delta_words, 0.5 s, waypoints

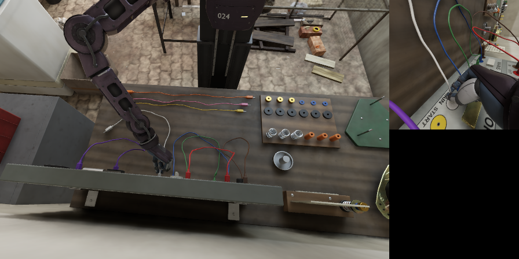R -143 675 101, -23 65 -72, 96 26 -8, 0, tips 13 30 105, 14 46 106, 5 36 62, -9 34 56, -18 33 50. Base. Camera 739, -2 93 36, 100 3 0

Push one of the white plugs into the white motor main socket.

R left 2 up 3 near 9t500509497i501489496m500500496r500500497l501500498 B500500500
